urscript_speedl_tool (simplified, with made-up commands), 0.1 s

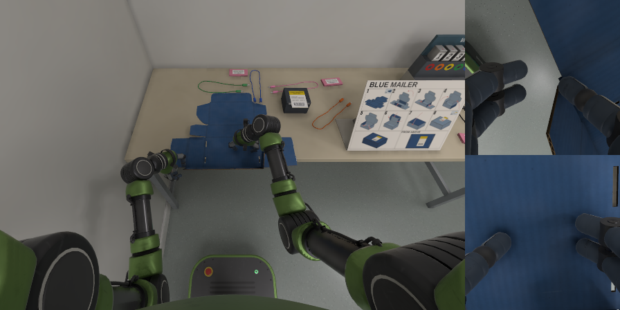R 51 755 509, 3 97 25, 100 -3 1, 55, tips 0 -36 146, 12 36 146, -12 36 146. L -218 753 401, 17 96 23, 49 -28 82, 26, tips 0 22 145, 12 -21 146, -12 -21 147. Base. Head 0 58. Camera 1577, 0 85 53, 100 0 0

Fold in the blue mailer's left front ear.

right: speedl(in_tool([0.000, 0.000, 0.000, 0.00, 0.00, 0.00]), a=5)
right: rq_move(135)
right: set_thumb([0.000, 0.000, 0.000])
right: set_index([0.000, 0.000, 0.000])
right: set_middle([0.000, 0.000, 0.000])
left: speedl(in_tool([-0.047, 0.039, 0.006, 0.00, 0.00, 0.00]), a=5)
left: rq_move(201)
left: set_thumb([0.000, 0.000, 0.000])
left: set_index([0.000, 0.000, 0.000])
left: set_middle([0.000, 0.000, 0.000])
set_base([0.000, 0.000, 0.00])
set_head([0.00, 0.00])
